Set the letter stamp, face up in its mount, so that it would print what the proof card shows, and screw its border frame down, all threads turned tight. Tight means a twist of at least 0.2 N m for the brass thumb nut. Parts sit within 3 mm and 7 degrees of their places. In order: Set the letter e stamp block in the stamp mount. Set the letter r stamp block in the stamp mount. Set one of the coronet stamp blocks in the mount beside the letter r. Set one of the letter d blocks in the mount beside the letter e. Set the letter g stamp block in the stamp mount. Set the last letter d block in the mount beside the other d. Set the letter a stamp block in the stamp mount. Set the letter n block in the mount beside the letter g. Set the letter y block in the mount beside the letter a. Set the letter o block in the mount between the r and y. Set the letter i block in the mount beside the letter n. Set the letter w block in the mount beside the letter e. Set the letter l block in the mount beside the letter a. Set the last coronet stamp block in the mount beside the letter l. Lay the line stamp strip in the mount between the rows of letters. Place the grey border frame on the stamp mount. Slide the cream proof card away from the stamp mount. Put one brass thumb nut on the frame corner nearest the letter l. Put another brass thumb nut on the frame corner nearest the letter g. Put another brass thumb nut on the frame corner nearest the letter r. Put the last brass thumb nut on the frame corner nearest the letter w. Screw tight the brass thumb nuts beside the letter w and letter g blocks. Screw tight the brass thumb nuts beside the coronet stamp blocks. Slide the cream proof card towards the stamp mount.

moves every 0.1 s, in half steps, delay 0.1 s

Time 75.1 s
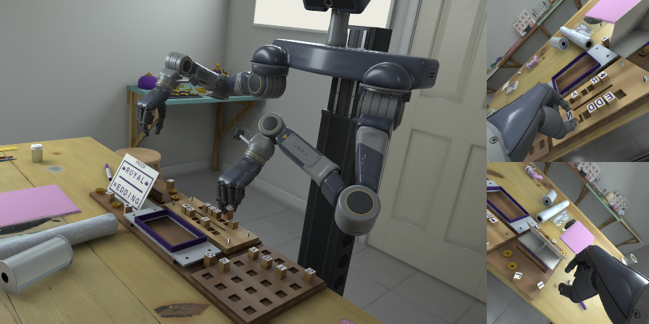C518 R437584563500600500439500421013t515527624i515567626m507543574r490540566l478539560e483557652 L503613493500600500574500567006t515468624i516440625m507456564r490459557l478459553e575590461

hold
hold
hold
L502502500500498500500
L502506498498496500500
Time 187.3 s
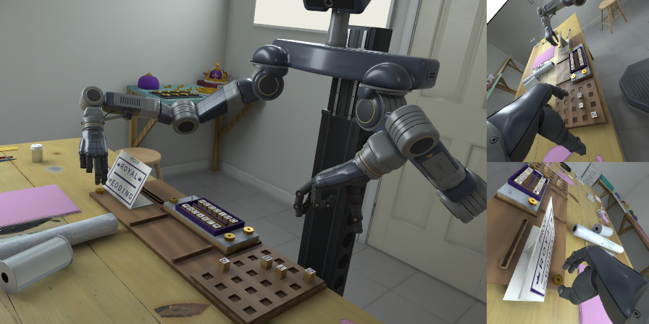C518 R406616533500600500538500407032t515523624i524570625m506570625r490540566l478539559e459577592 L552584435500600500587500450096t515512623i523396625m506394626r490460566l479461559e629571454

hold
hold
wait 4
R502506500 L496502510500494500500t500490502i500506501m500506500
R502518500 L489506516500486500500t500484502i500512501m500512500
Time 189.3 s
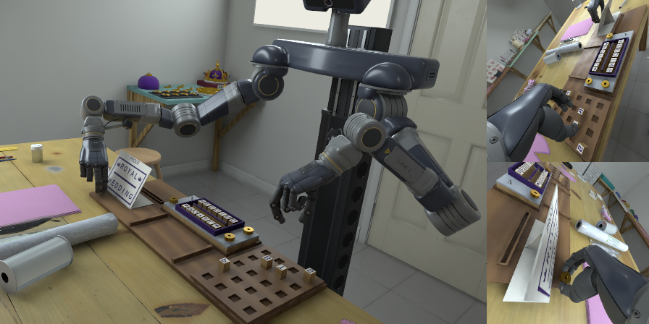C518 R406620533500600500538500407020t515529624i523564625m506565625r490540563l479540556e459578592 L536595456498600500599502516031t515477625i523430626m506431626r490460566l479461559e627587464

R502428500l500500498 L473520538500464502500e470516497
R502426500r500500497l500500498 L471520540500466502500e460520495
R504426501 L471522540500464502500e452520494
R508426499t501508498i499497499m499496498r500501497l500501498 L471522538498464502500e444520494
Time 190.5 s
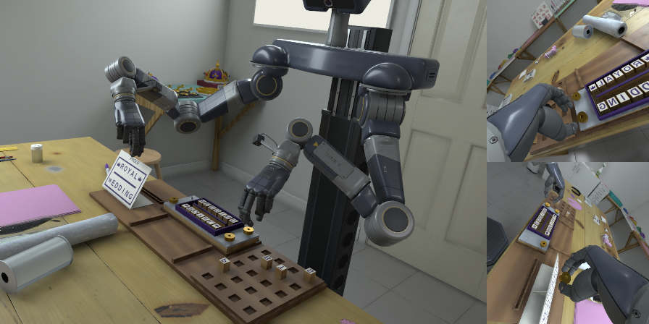C518 R437590530499600500553501415020t515529624i524563625m506564625r490543556l478542551e460578603 L517609479496600496561506579028t515475625i523432625m506432626r490460566l479461559e593598466

R608500488500482498500e512514514 L499510504500496500500
R606500488498484498500e509512508 L499508504500496500500
R606502488498484498500e505504509
R601504489500484498500e504508501
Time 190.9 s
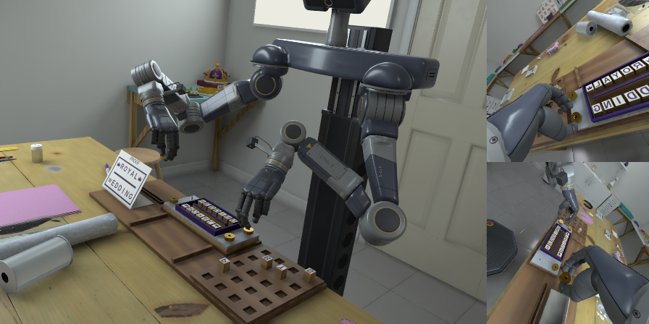C518 R463590527499600500564500424020t515529624i524563625m506564625r490543555l478542550e462580606 L517612480496600495558506581028t515475625i523432625m506432626r490460566l479461559e592599467

R579514491500488498500 L502500500
R552528495500492500500
R527540498498496500500
R508550499
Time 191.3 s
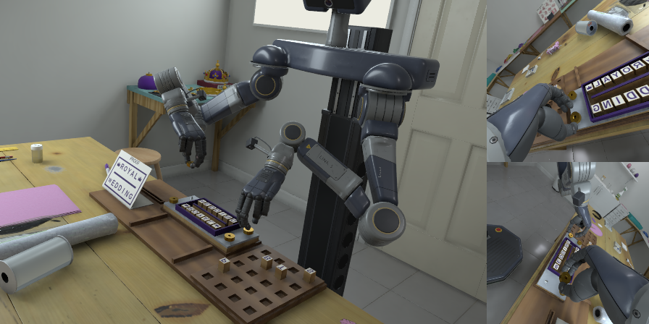C518 R475595525499600500569501428020t515529624i524563625m506564625r490543555l478542550e465585606 L517612480496600495558507581028t515475625i523432625m506432626r490460566l479461559e592599467

R500554500
R500554500500500500500
R502552500e521520510
R502548502
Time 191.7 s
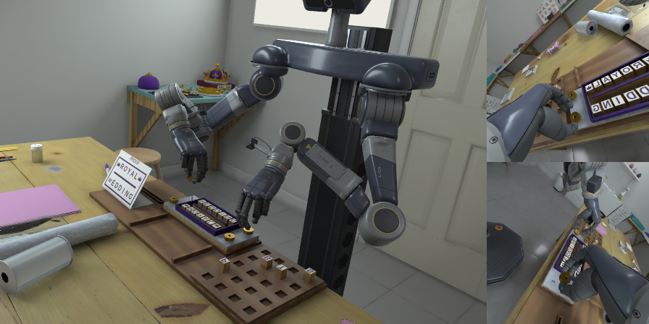C518 R475607525500600500570500428020t515529624i524563625m506564625r490543555l478542550e471591608 L517612480496600495558506581028t515475625i523432625m506432626r490460566l479461559e592599467

R502536502
R502524500
hold
R502502500
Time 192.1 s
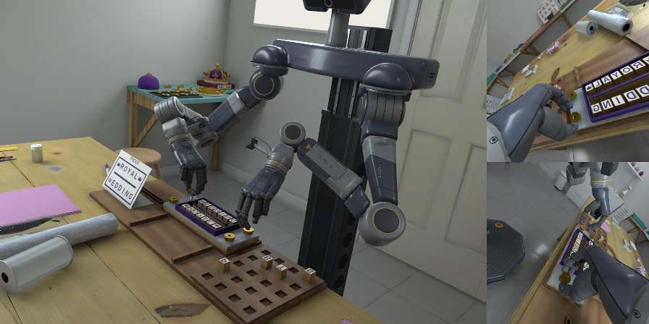C518 R475614525500600500570500428020t515529624i524563625m506564625r490543555l478542550e473593609 L517612480496600495558507581028t515475625i523432625m506432626r490460566l479461559e592599467

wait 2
R502500500
R504502501
R504506501
R502508502t499508498
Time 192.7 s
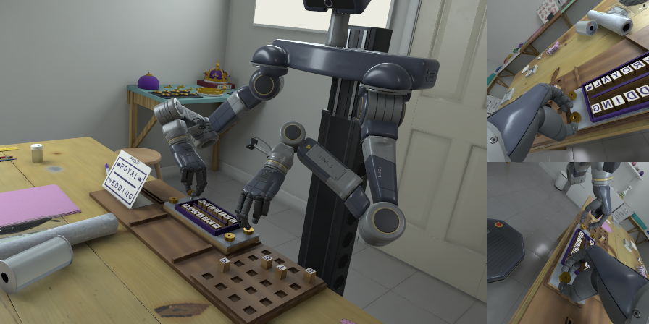C518 R476615525500600500569500428020t515529624i524563625m506564625r490543555l478542550e474594609 L517612480496600495558507581028t515475625i523432625m506432626r490460566l479461559e592599467

R502508502
R502506500500504500500
R502504500500528500500
R502502500500554500500
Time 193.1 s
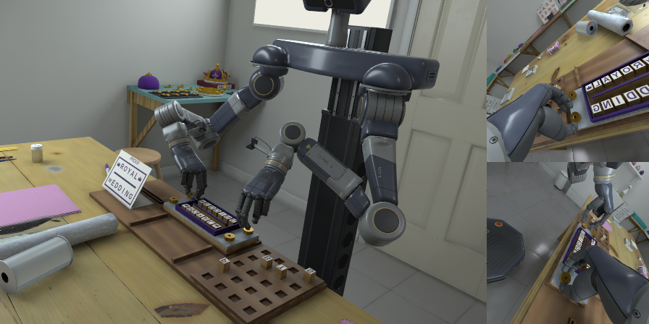C518 R476617525500600500567500425019t514529624i524563625m506564625r490543555l478542550e477596610 L516612480496600495558506581028t515475625i523432625m506432626r490460566l479461559e592599467

R502500500500580500500t502508498m500496498
R502500500500598500500e582546516
R502500500500604500500
R502500500500606500500
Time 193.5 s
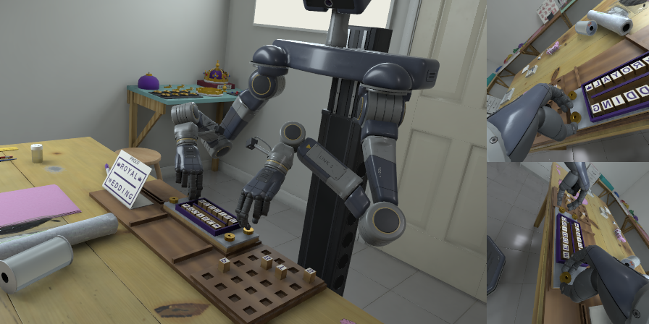C518 R476617525500600500509500400019t513530624i524563625m506565625r490543555l478542550e494606613 L517612480496600495558507581028t515475625i523432625m506432626r490460566l479461559e592599467

R502500500502606500500t504507499
R502498500502604500500
R502498502500590502500
R502500502500568502500
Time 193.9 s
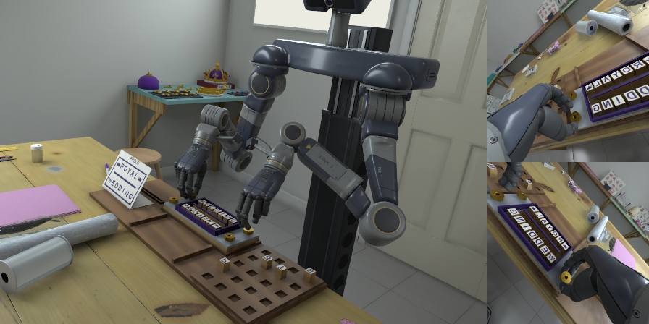C518 R476617525501600499437500423019t514530624i524563625m506565625r490543555l478542550e510613604 L517612480496600495558506581028t515475625i523432625m506432626r490460566l479461559e592599467

R502500502502538502500
hold
hold
hold
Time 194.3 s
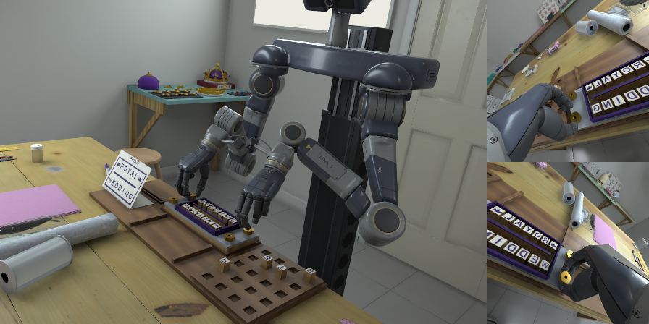C518 R476617525500600500420499440019t515530624i524564625m506564625r490543555l478542550e510614601 L517612480496600495558506581028t515475625i523432625m506432626r490460566l479461559e592599467

hold
hold
R502502502
hold
hold
